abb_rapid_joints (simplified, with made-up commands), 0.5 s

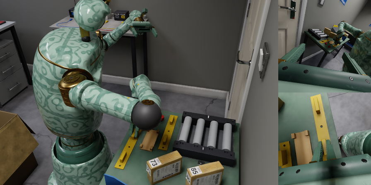R joints 111 40 -108 139 -131 130 162, 324 -239 22, -18 -47 -87, -94 34 1, 11. L joints 8 57 40 115 -72 99 -70, 409 332 237, 25 -95 -17, -95 -28 17, 110. Torso joints 182. Base. Camera 358 -1017 760, 0 83 -56, 100 -3 -4
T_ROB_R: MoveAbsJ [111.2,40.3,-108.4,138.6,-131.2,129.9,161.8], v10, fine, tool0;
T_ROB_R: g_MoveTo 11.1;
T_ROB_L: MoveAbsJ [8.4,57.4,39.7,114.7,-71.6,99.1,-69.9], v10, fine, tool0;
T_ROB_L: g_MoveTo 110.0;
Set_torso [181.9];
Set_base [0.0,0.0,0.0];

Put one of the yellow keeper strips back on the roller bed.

T_ROB_R: MoveAbsJ [123.8,42.3,-101.0,139.2,-120.1,137.8,153.0], v200, fine, tool0;
T_ROB_R: g_MoveTo 0.1;
